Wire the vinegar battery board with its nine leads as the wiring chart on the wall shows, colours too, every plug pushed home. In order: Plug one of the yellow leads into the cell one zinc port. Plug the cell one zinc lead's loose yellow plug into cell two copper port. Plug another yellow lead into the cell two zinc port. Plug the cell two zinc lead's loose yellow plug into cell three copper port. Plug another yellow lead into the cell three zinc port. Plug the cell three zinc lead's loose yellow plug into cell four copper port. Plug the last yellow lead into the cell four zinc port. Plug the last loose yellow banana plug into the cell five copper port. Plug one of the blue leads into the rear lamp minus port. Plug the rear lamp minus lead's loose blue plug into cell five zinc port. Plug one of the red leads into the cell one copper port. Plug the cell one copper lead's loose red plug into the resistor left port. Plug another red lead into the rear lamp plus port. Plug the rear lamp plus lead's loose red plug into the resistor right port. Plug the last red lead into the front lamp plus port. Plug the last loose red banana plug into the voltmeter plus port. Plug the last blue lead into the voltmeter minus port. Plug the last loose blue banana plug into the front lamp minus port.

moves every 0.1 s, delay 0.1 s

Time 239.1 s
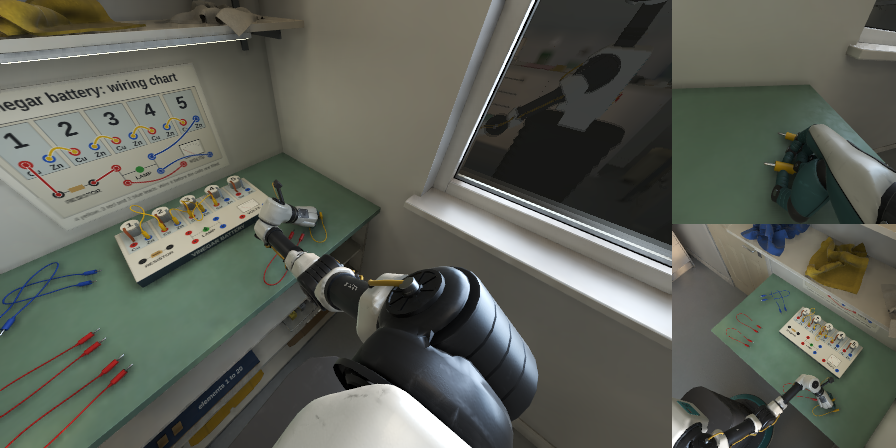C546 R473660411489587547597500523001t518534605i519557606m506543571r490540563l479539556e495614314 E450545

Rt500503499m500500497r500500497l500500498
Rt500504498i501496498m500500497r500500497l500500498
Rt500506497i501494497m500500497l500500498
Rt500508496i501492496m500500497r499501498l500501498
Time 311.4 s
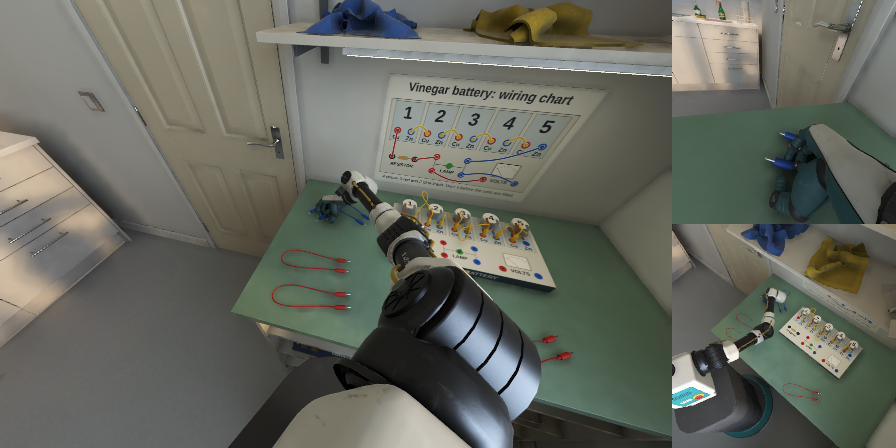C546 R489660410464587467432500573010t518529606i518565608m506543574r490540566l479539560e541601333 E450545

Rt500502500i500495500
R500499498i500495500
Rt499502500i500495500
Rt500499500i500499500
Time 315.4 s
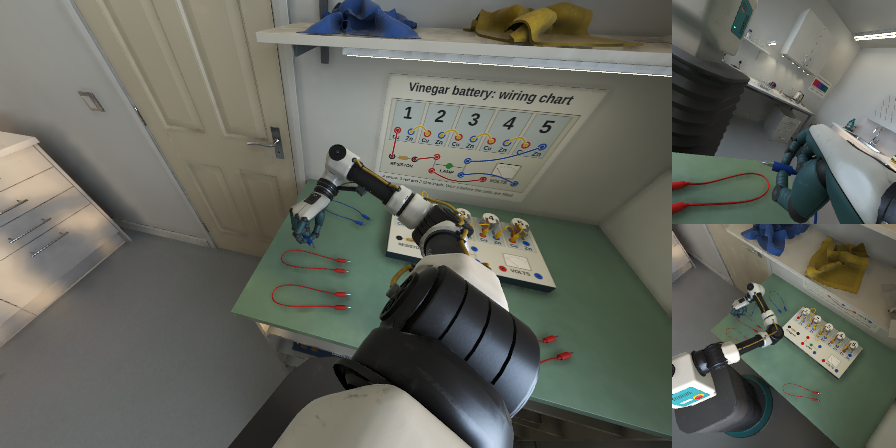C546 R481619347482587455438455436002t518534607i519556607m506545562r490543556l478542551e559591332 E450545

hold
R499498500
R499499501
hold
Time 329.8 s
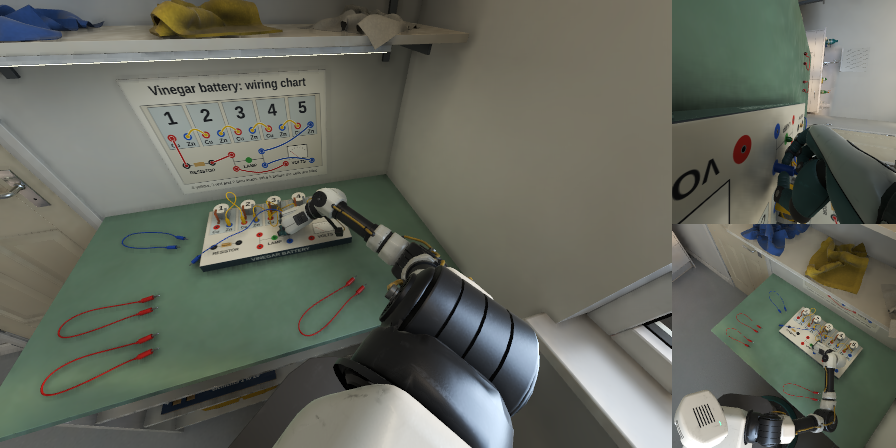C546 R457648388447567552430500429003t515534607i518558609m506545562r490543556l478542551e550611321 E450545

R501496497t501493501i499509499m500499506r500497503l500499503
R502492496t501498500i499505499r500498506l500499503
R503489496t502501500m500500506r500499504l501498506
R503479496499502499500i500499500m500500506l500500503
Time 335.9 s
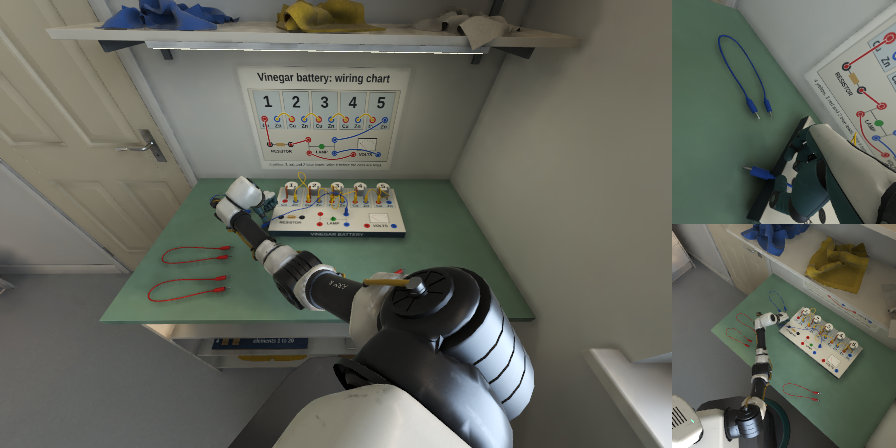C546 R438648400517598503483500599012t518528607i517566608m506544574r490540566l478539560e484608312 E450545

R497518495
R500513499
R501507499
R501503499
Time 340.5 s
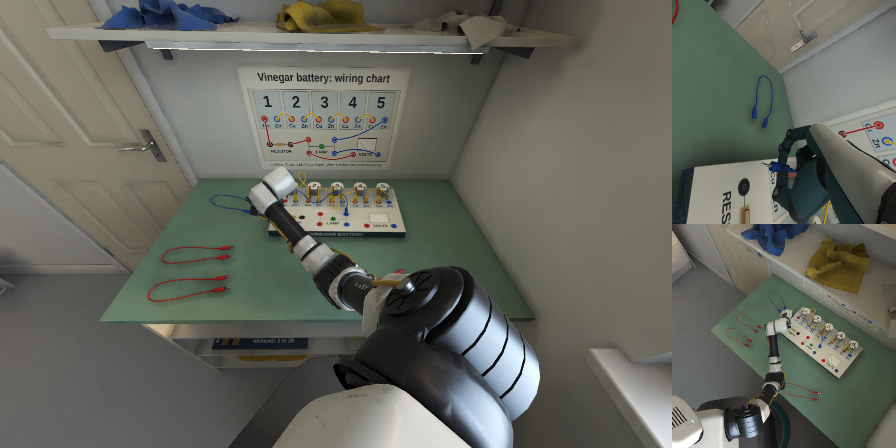C546 R447635409511592539418487555001t517534606i525555608m507545563r490543556l478542551e506616317 E450545

R514482511509466495500
R514482511509467495500
R514482512509468496500t502515492i503485490
R515481512508469496500
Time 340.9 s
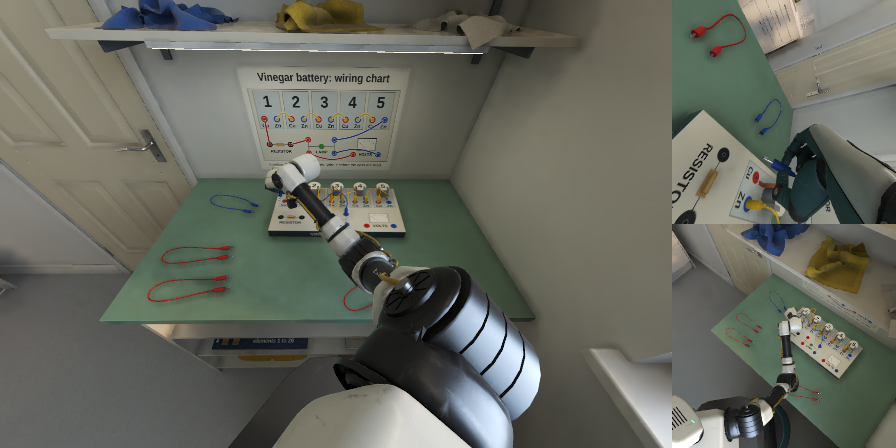C546 R452628415495585553401490507001t518535606i519556608m507545563r490543556l478542551e520611326 E450545

R516480513507472496500
R515480513507475497500
R512482511505480498500
R510485508504487498500t501511495i503489493
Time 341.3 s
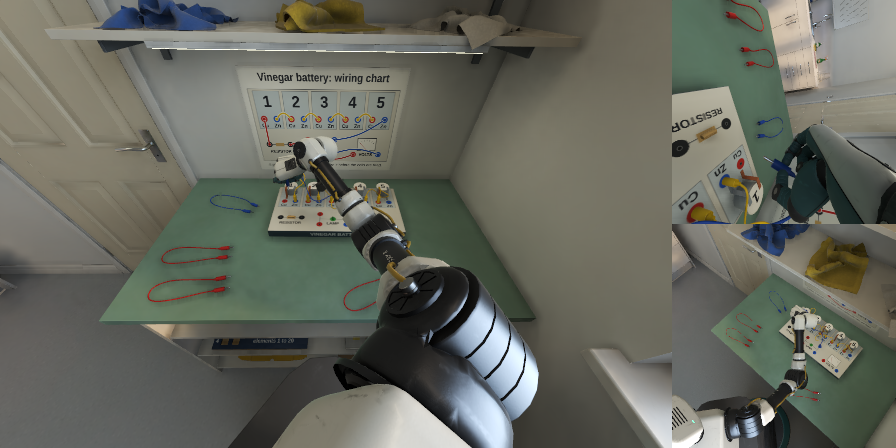C546 R458620421477579557406497467001t518535606i519556608m507545563r490543556l478542551e525600335 E450545

R506491504502493499500t500506498i501493496
R503495500
hold
R500498498t500507497
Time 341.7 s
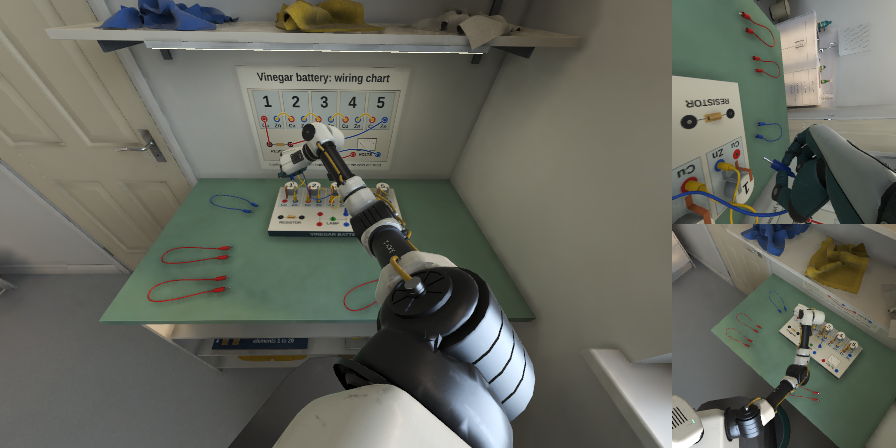C546 R460617424471577556411499454001t518534607i518556608m507545563r490543556l478542551e524594338 E450545

hold
B501498495
B502491482
B504483465
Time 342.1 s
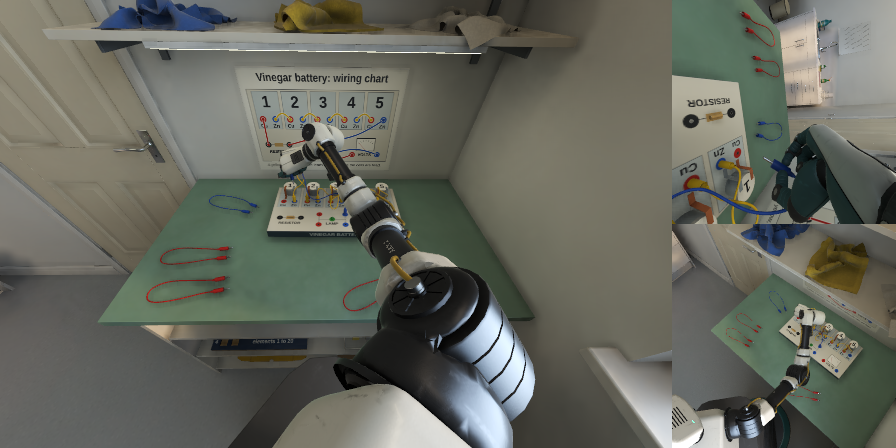C546 R460616424471577556411500455001t518534607i518556608m507545563r490543556l478542551e524594339 E450545

B506476450
B506471441
B506470439
B506474447
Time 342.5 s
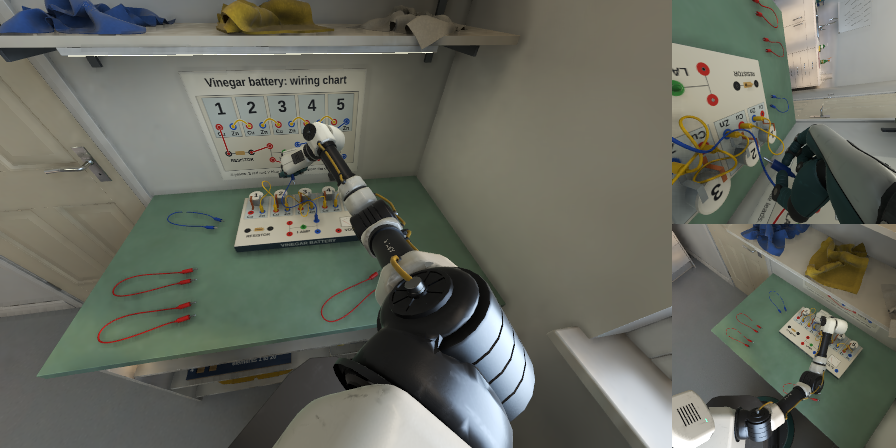C546 R461617424471578556411499455001t518534607i518556608m507545563r490543556l478542551e522594337 E450545

B504482461
B502490478
hold
hold
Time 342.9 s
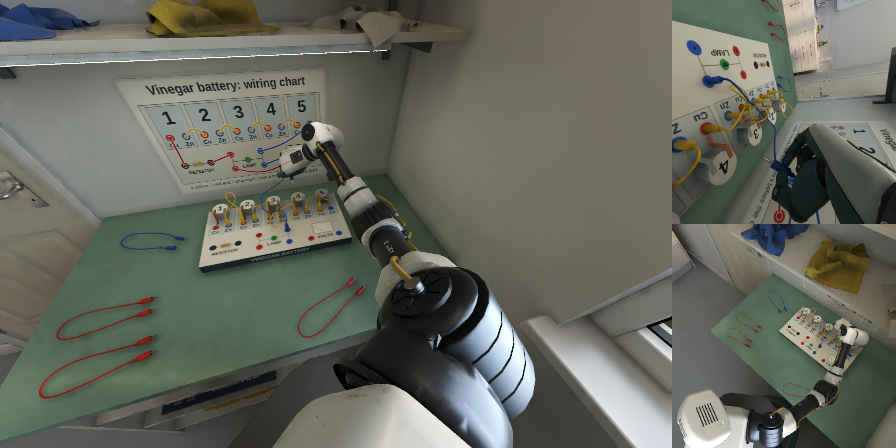C546 R459617423470577556411499454001t518534607i518556608m507545563r490543556l478542551e523594337 E449545

hold
Ri502492495
hold
hold
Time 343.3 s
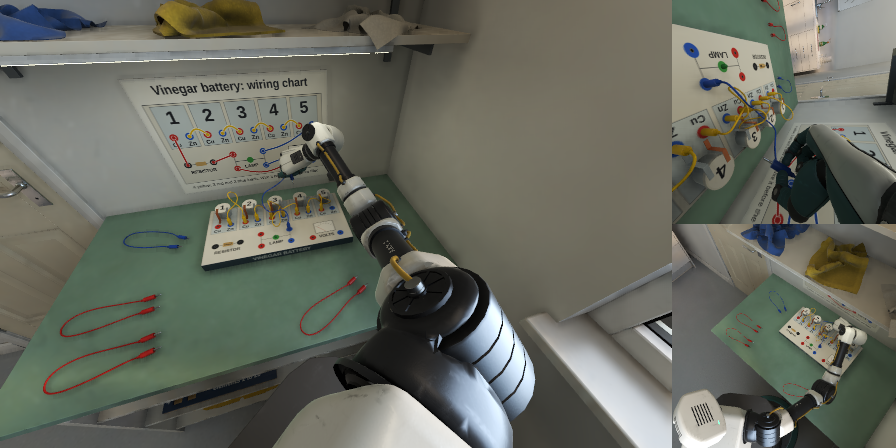C546 R460617424471577556411499455001t518534607i519556608m507545563r490543556l478542551e525594339 E450545

hold
hold
hold
hold
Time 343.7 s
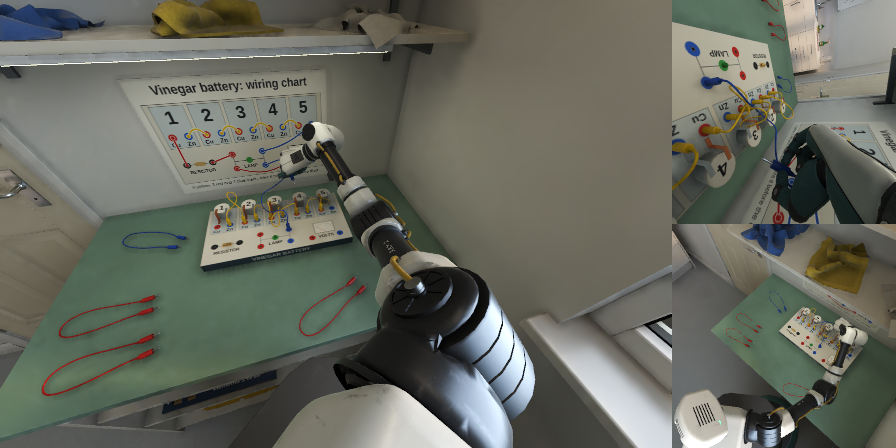C546 R460617424471577556411499455001t518534607i519556608m507545563r490543556l478542551e524594338 E450545

hold
R504499502500498501500
R506500505502496502500
R507500509508492503500
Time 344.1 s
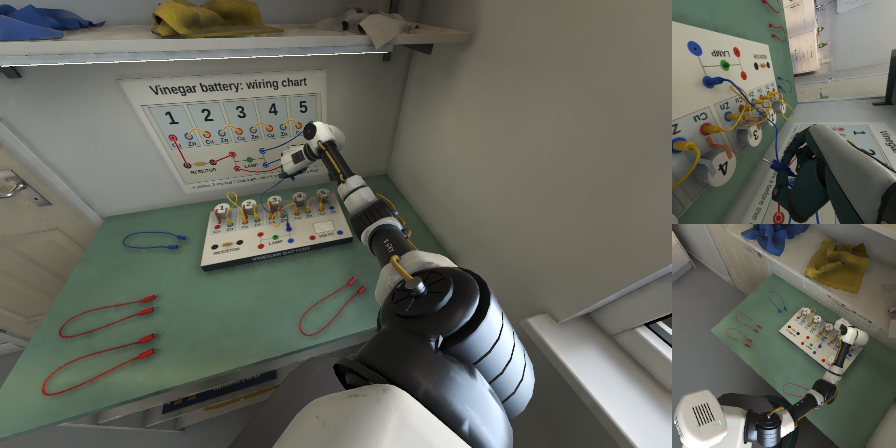C546 R461617425469577556412499453001t518534607i519556608m507545563r490543556l478542551e524593339 E450545

R508501512513489504500
R514504515517488505500
R523506513516489506500
R536506501509489505500
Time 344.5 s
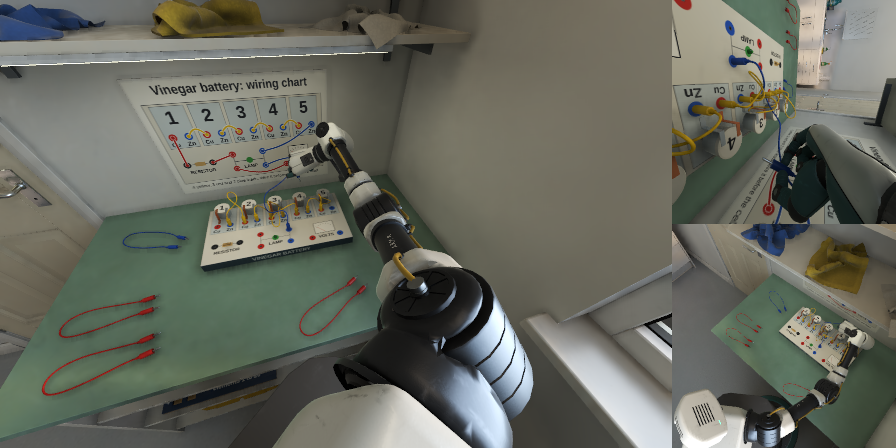C546 R465619431456563563420504440001t518534607i519556608m507545563r490543556l478542551e526590340 E450545

R546506487501489504500
R549508477496491502500i501491494
R547512474495493501500t501509496i501490493
R542522474496495500500t501511495i502488492
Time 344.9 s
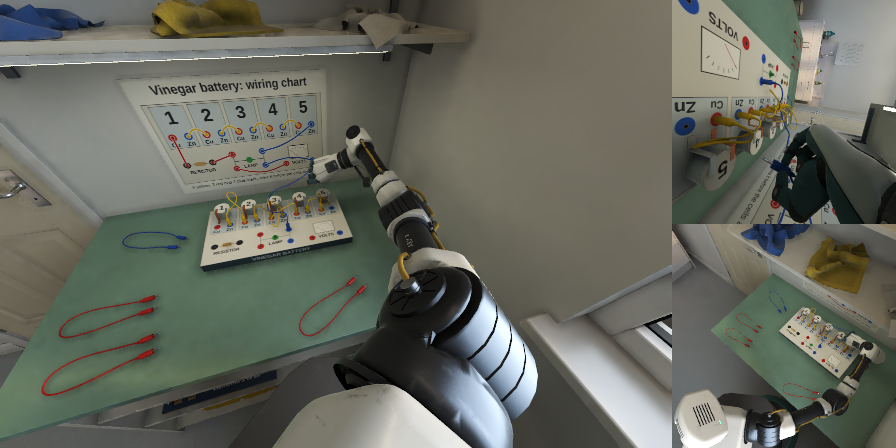C546 R483623426444560557429501430001t518534607i519556608m507545563r490543556l478542551e540588340 E450545

R535530477498497500500t501512494i503487491
R525532483t501513494
R516528489500501499500
R509520492t501511495i503488492
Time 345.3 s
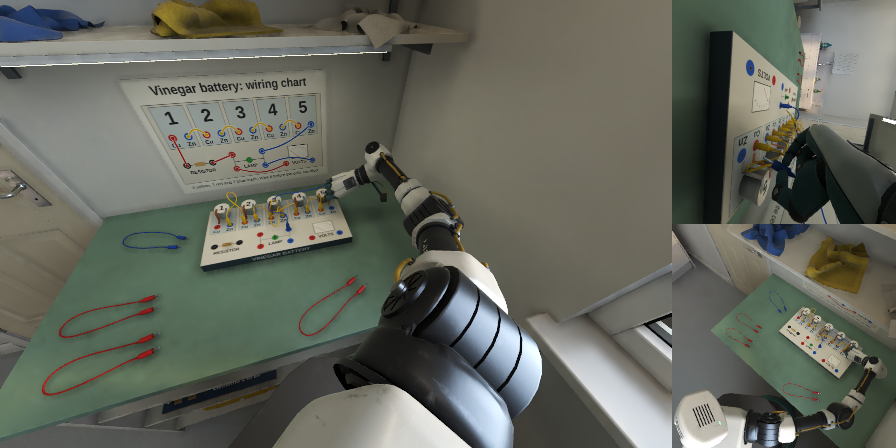C546 R496635419442561554431499428001t518535607i519556608m507545563r490543556l478542551e554588336 E450545

R506513494501501499500t501506498i502492495
R504506495
R502503496
hold
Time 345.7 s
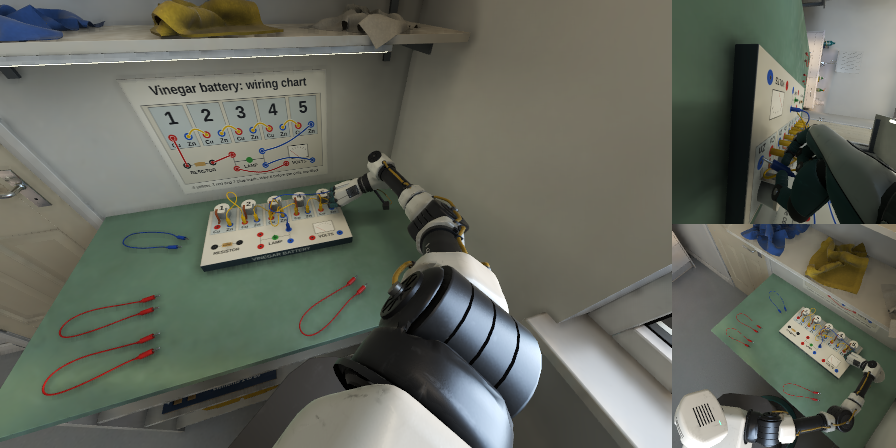C546 R498641417444561555430500428001t519534607i519556608m507545563r490543556l478542551e557589334 E450545

R500499498
hold
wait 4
R499497497
hold
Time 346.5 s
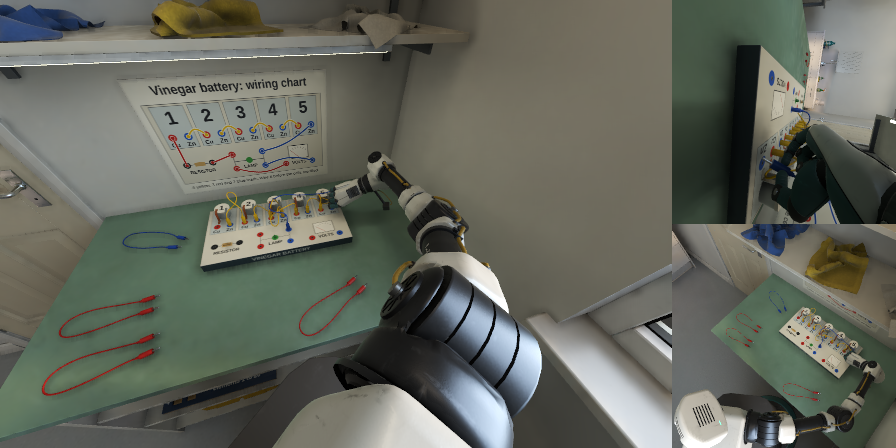C546 R498641417444562555430500428001t519534607i520556608m507545563r490543556l478542551e556590334 E450545

hold
hold
R499499501
R497499504
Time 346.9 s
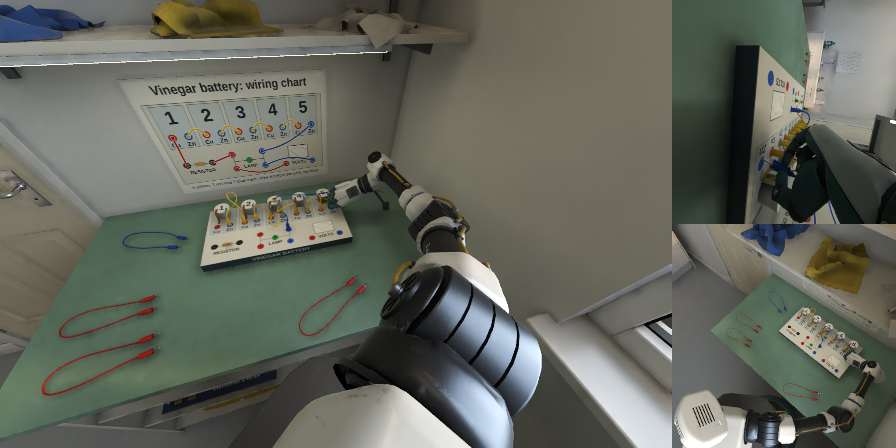C546 R498641417444562555430500428001t519534607i520556608m507545563r490543556l478542551e557590334 E450545

R495499505
R495498505
R495499502
R495499500
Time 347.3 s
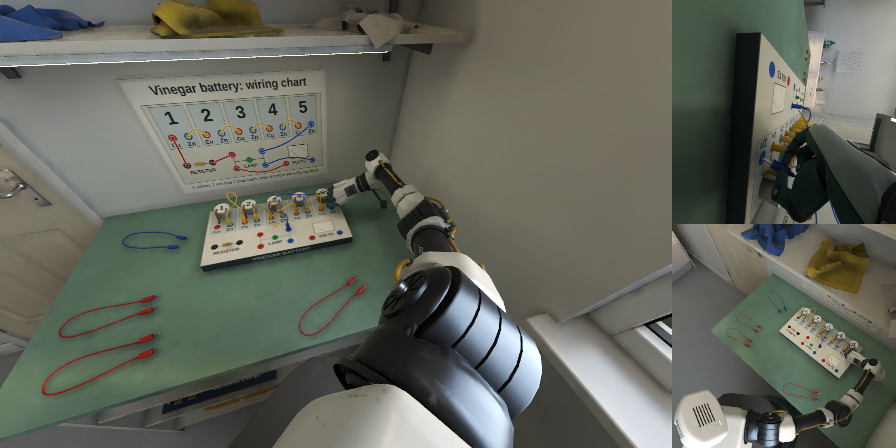C546 R497641420444561555430500428001t519534607i520556608m507545563r490543556l478542551e551591335 E450545

R495500499
R495500500
R496500499
R495500499
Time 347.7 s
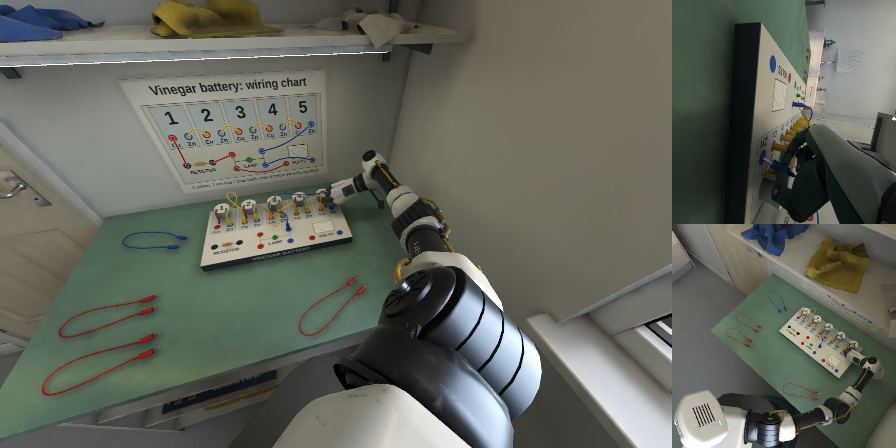C546 R495642420444562555430500428001t519534607i520556608m507545563r490543556l478542551e548591336 E450545

R495500499
R495500499
R496500499
R496500499
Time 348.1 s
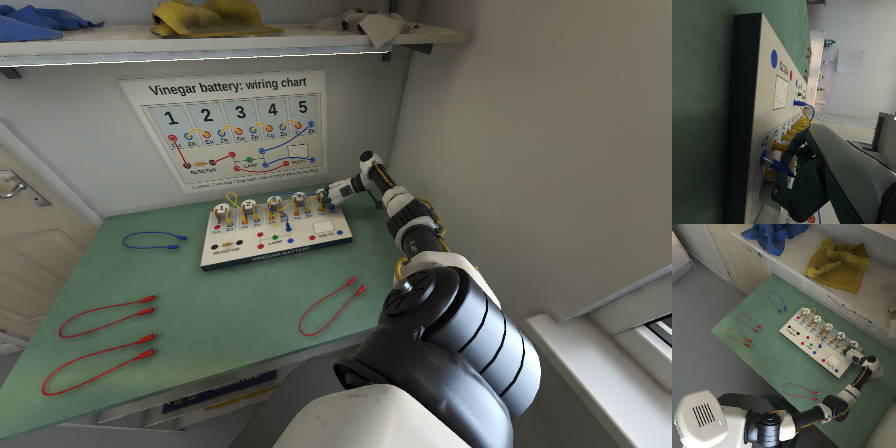C546 R493643421444561555430500428001t519534607i520556608m507545563r490543556l478542551e545592337 E450545

R497501498
R498501497t501508497i501491494
R501499496t501509495i501490493
R502497494t501511494i502489492
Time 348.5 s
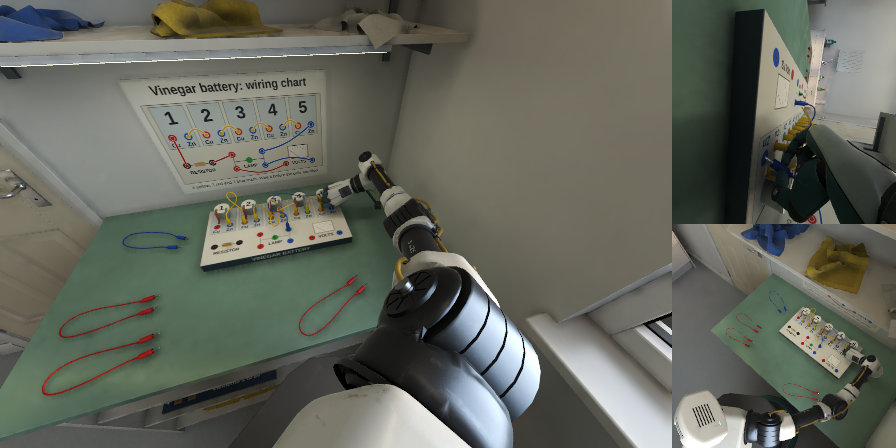C546 R492644421444562555430500428002t518534607i519556608m507545563r490543556l478542551e543592337 E450545

R504496493t502513494i503488492
R505495493t502514493i503486490
R505496493t502516492i503485489
R504497493
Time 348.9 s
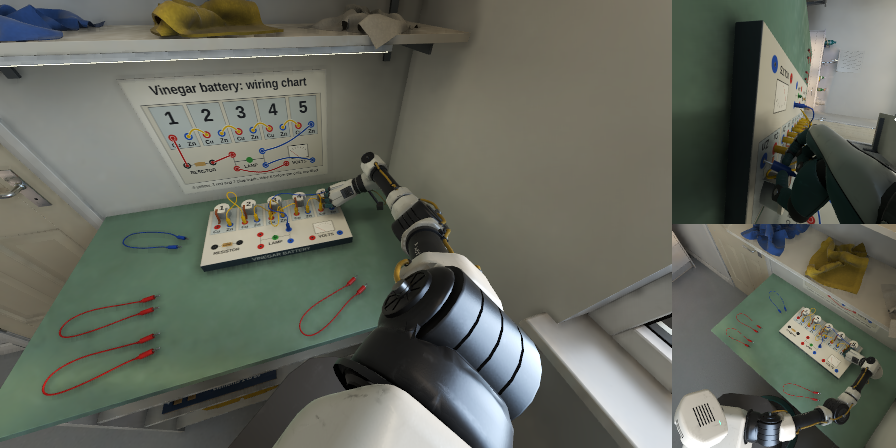C546 R494643419444562555430500428001t518534607i519556608m507545563r490543556l478542551e548592336 E450545

R505498493i503485489
R506499493
R504499494
hold
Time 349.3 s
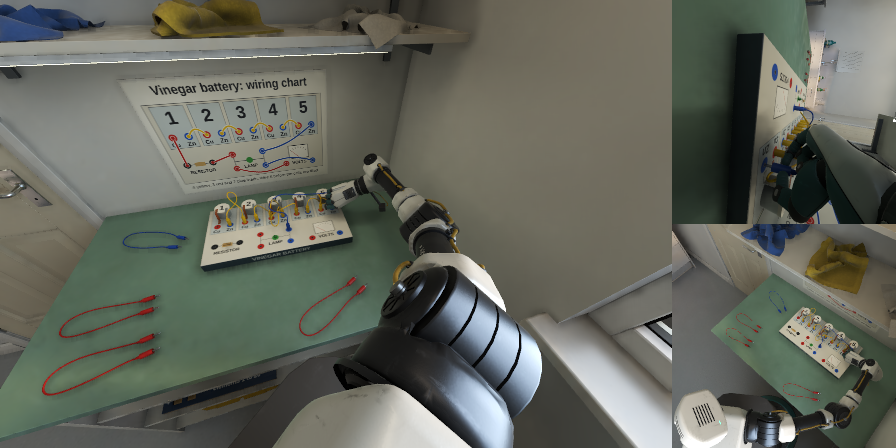C546 R496643417444561555430500429002t517534607i519556608m507545563r490543556l478542551e553592334 E450545

hold
hold
R501500498t504522487i505480484
R501502498t504524485i505478482
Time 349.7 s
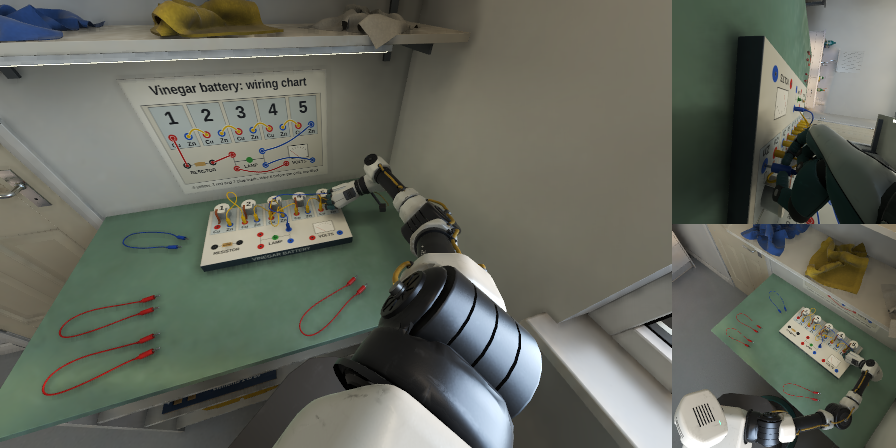C546 R496643417444561555430500428002t517534607i519556608m507545563r490543556l478542551e553592334 E450545

R501505498
R501507498
R501509498
R501508498
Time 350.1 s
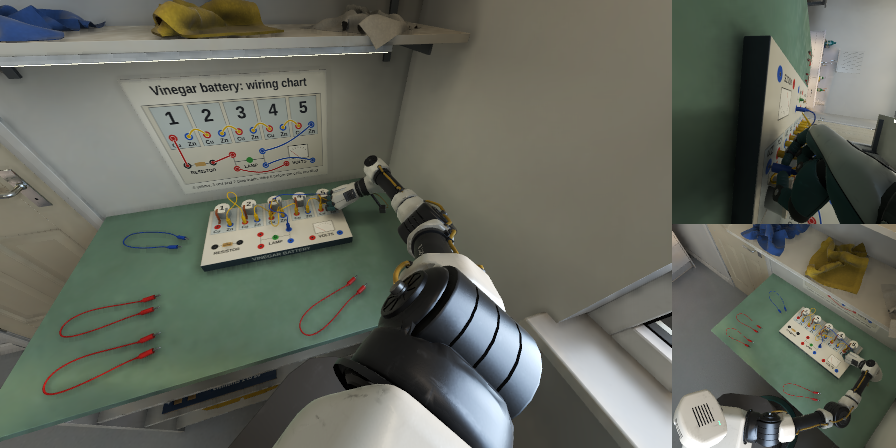C546 R496645418443561555430500428001t517534607i519556608m507545563r490543556l478542551e552592335 E450545

R501510497
R501511497
hold
hold
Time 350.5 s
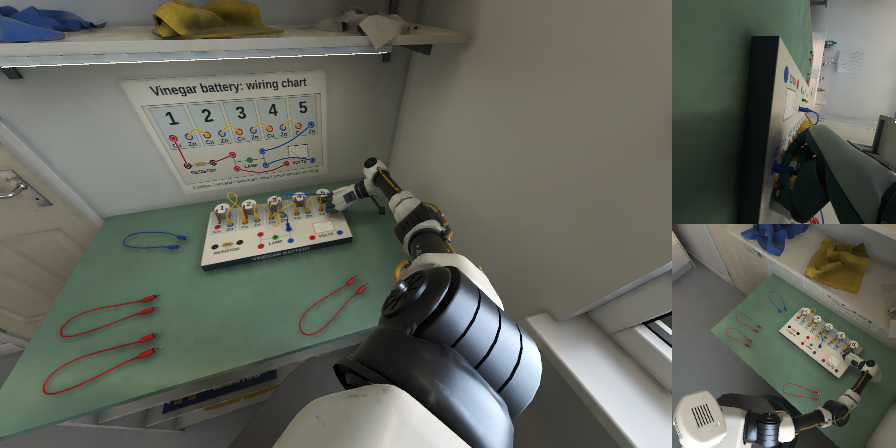C546 R496647418443561556430500428001t515535606i519557609m507545563r490543556l478542551e550593335 E450545

Rt505524484i505478483
hold
Rt504519489i504482488
R501501497t502507497i502493497
R501497497t500499500i500501500
R500497498t501496500i500503499
R500497498t500494500i499505499
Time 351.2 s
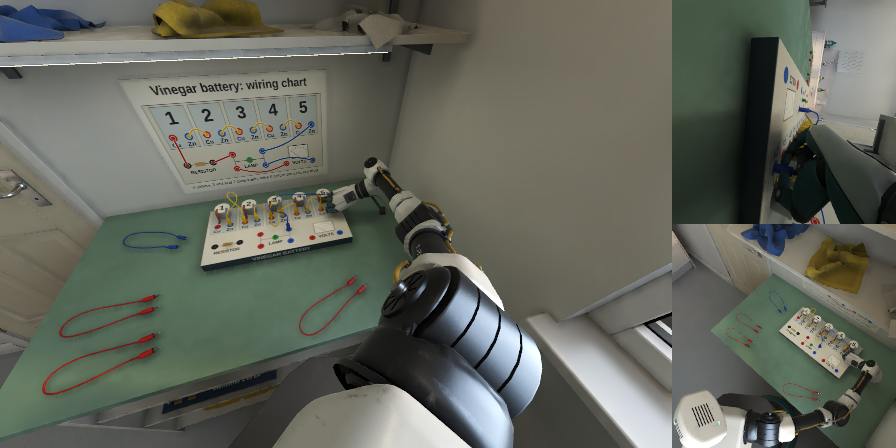C546 R497647418444562555430500428002t515534607i519557609m507545563r490543556l478542551e551593335 E450545

R500495497t501492500i499510499m500499505r500498504l500499504
R501494496t502497500i499507499m500499506r500499504l500499503
R503491495m500500506r500498507l501498506
R506489493499501500500m500500506l500499503
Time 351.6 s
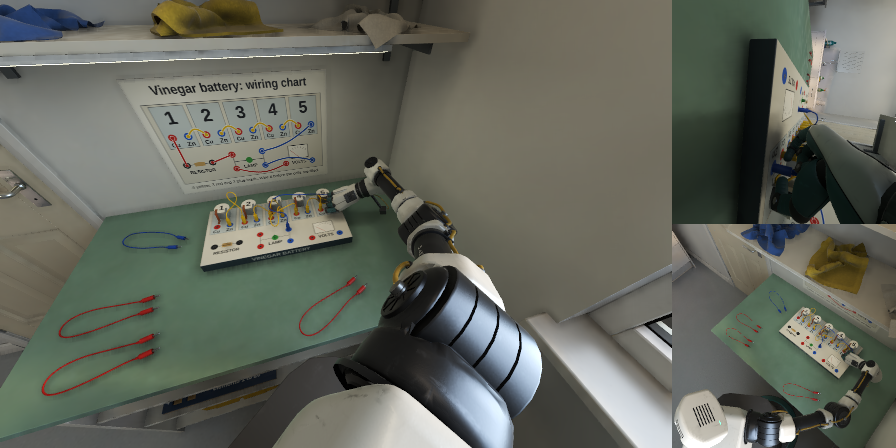C546 R497646417444562555430500428013t516527606i518566608m507544567r490541559l478541554e552593334 E450545

R512485488495503498500i500499500m500500505r500500504l500500503
R516483483489505495500m500500504r500500502l500500502
R515485482481508491500r500500502l501499502
R512490483475512489500l500500501
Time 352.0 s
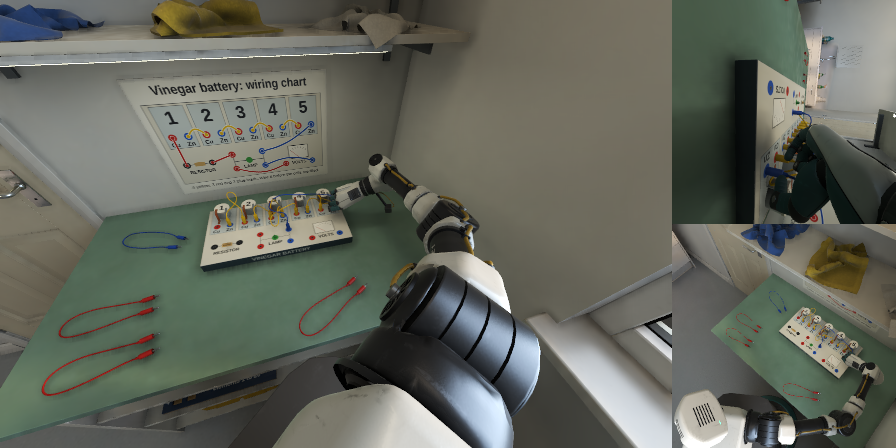C546 R501642413448568552427497431012t517528606i518566607m507544573r490541564l478540558e562587332 E450545

R510494484473515487500r500500501l500500501
R510496486474517485500
R510496487475519484500
R510496488476521484500
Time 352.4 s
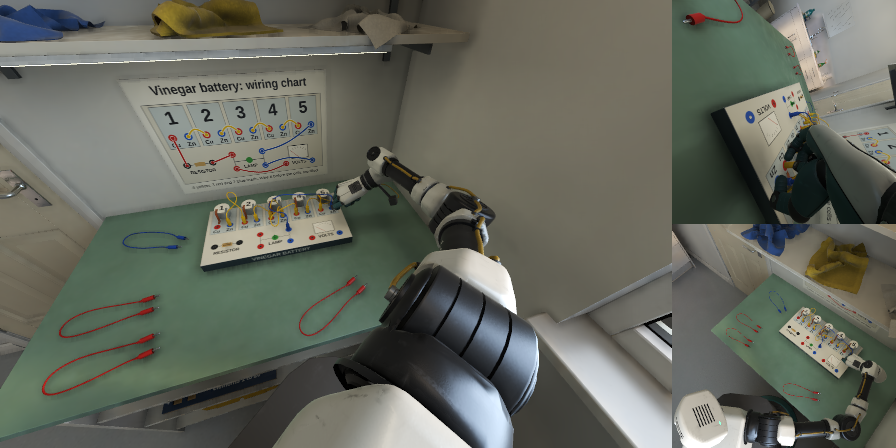C546 R507640406472591531414490450012t517528606i518566607m507544574r490540566l478539559e566582332 E450545

R510497488477523484500
R509498489479525484500
R508498490481527483500
R508499492482528483500
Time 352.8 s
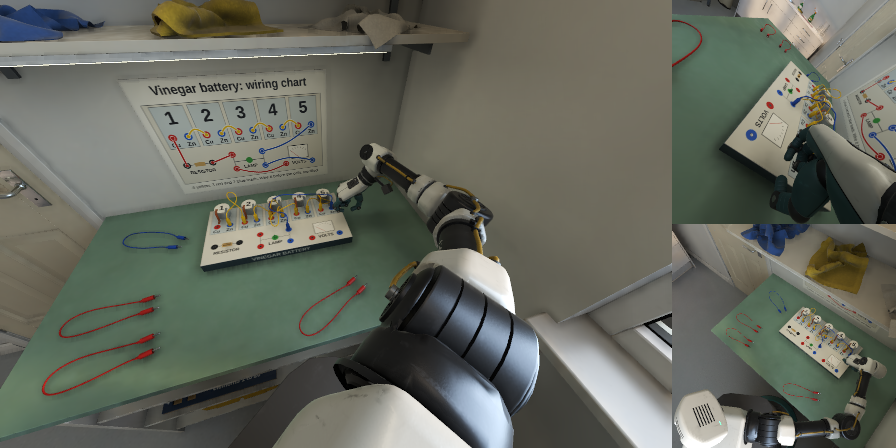C546 R513640401500600503402500482012t517528606i518566607m507544574r490540566l478539559e565583333 E450545

R507500493484529484500
R506500495487530484500
R504499496489532484500
R504499497491533484500
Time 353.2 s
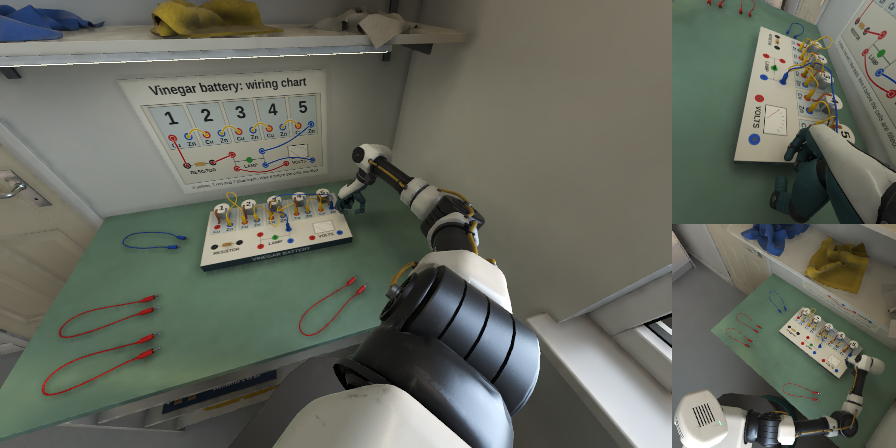C546 R517641398519595476405524521012t517528606i518566607m507544574r490540566l478539559e562586333 E450545

R503500499493533485500
R502500500494533486500
R501501501496534487500
R501500503498534487500
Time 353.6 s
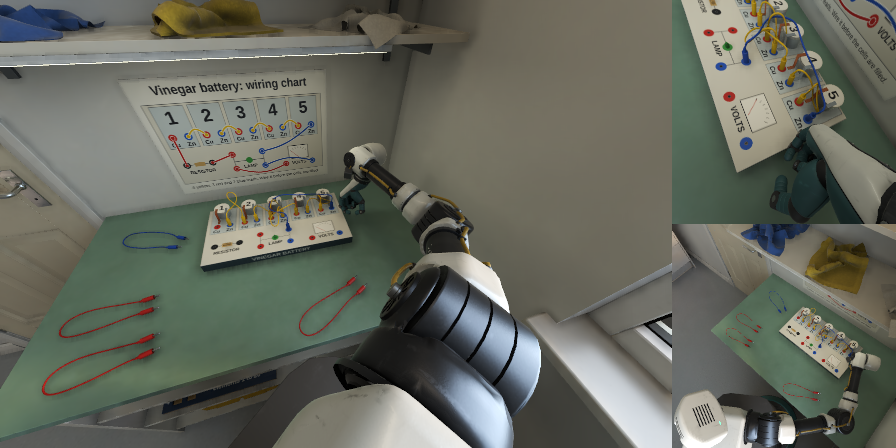C546 R518641397522587455432547557012t517528606i518566607m507544574r490540566l478539559e558590333 E450545

R501500504500534488500
R500499505502535489500
R501499506505535490500
R501499507506535491500
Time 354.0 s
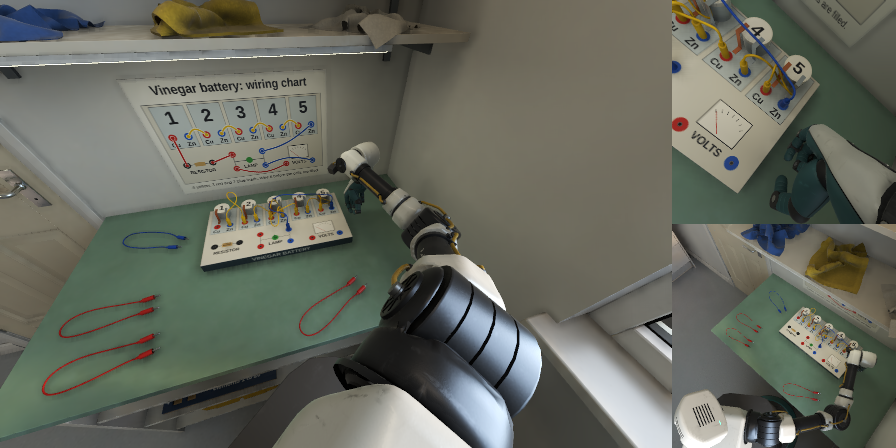C546 R518641399511583446477555580012t517528606i518566607m507544574r490540566l478539559e553595332 E450545

R502499508507535491500
R502499509509535492500
R503499510511534494500
R504500510512533495500
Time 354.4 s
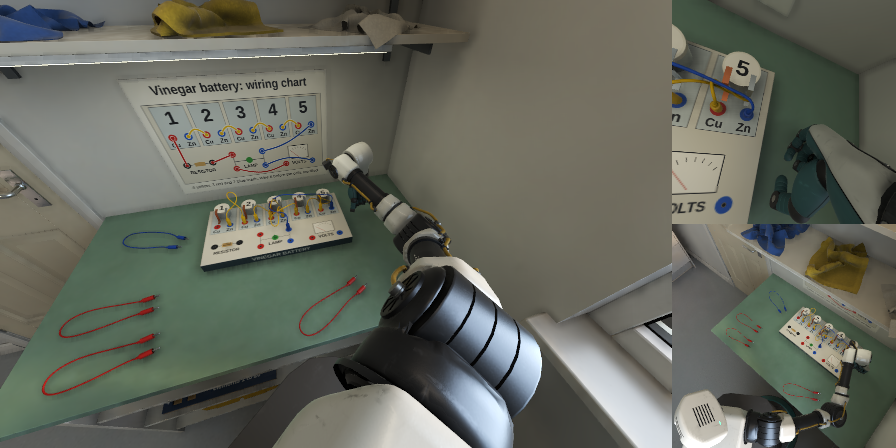C546 R518642403495588453526546585012t517528606i518566607m507544574r490540566l478539559e549598331 E450545

R504500509512531496500
R505500507512528497500
R505499505509520498500
R504499503506512498500
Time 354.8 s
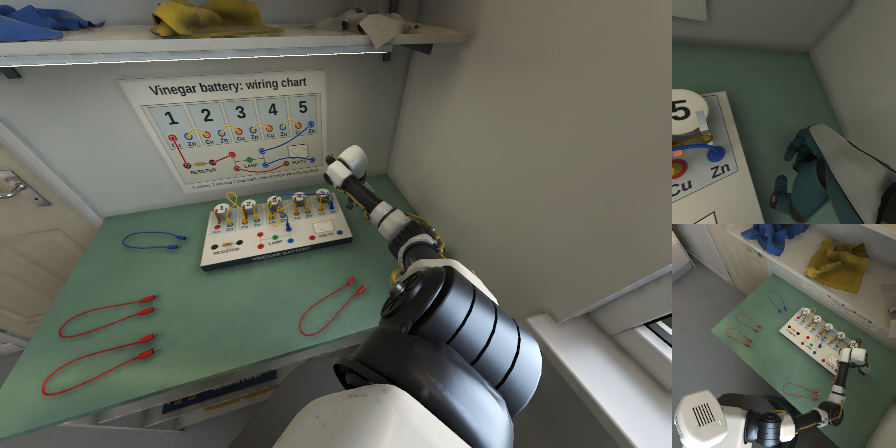C546 R520643408484595474565530570012t517528606i518566607m507544574r490540566l478539559e547602330 E450545

R502498501503506499500
hold
hold
hold
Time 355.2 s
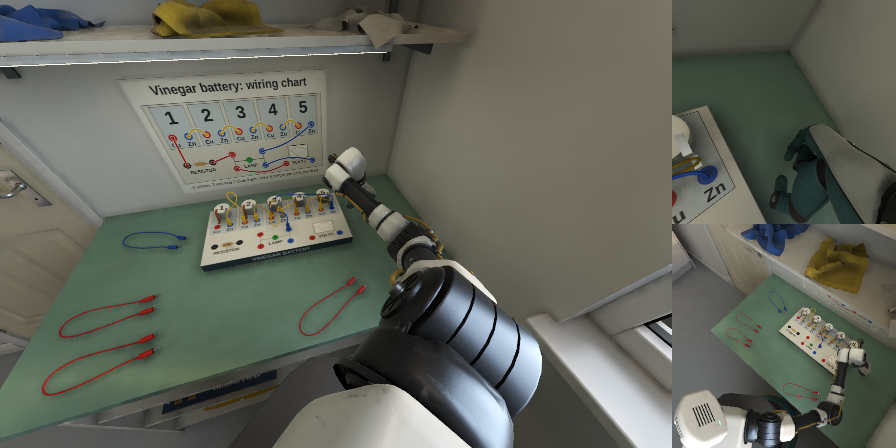C546 R521643410482597481573526564012t517528606i518566607m507544574r490540566l478539559e546603329 E450545

B501504497
B504511493
B508520487
B511528482
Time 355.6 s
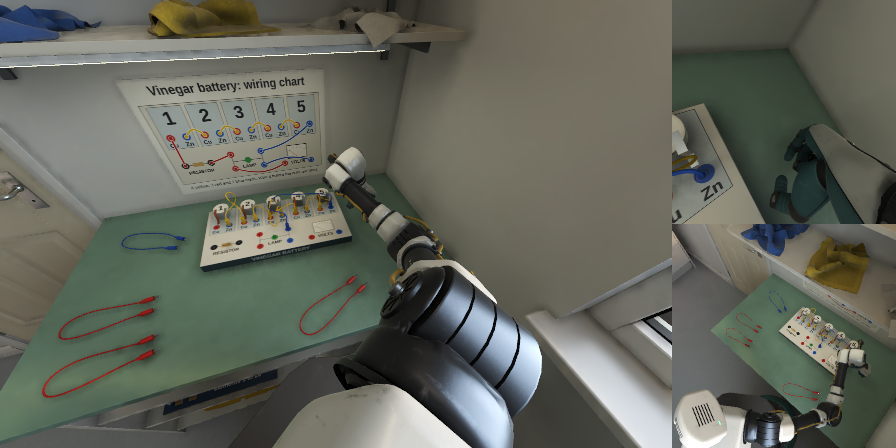C546 R520643409482597481573526564012t517528606i518566607m507544574r490540566l478539559e545603329 E449545

B514535478
B516542474
B519548469
B521553465
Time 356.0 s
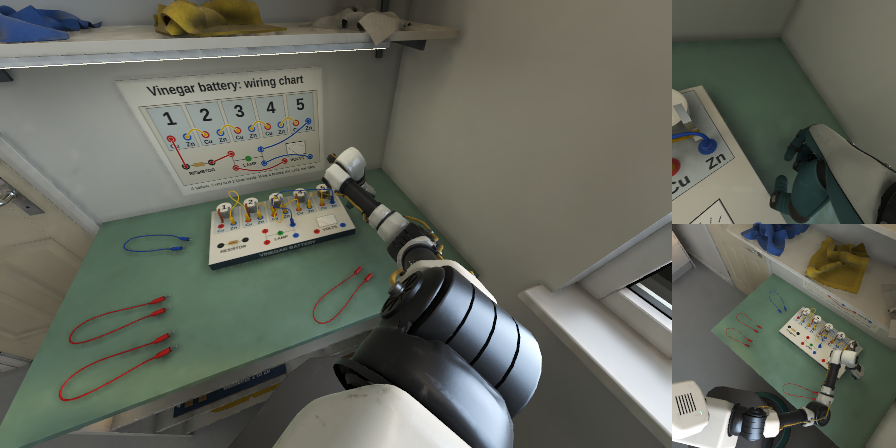C546 R520643409482597481573526564012t517528606i518566607m507544574r490540566l478539559e547603331 E450545

B523557463
B525560461
B526563459
B527565457
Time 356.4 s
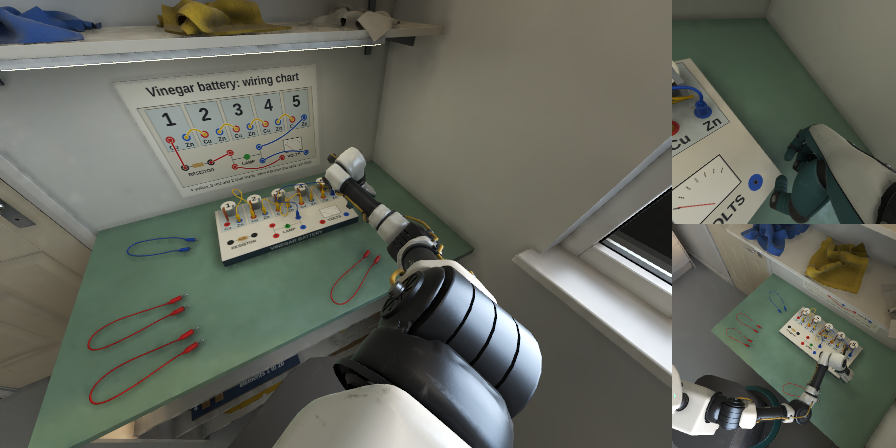C546 R520643410482597481573526564012t517528606i518566607m507544574r490540566l478539559e548603332 E450545

B527566457
B526565458
B526564458
B525561460
